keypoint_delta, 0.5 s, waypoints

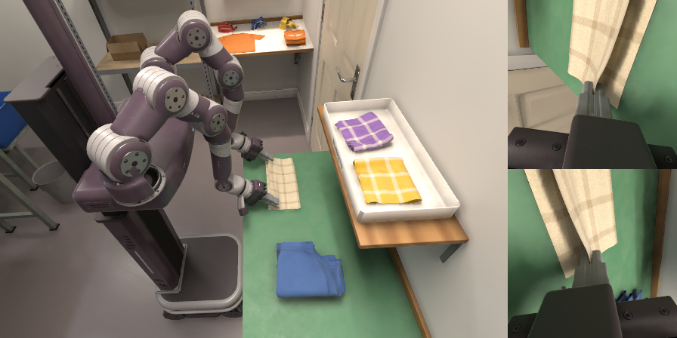R 17 863 628, 77 64 2, 64 -77 1, 2. L 9 863 861, 77 64 2, -64 77 -1, 2. Base. Camera 1653, -5 73 68, 100 7 0

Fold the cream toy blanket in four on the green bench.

R488513499505493500499500500 L488512500505494500499501500 B500500500
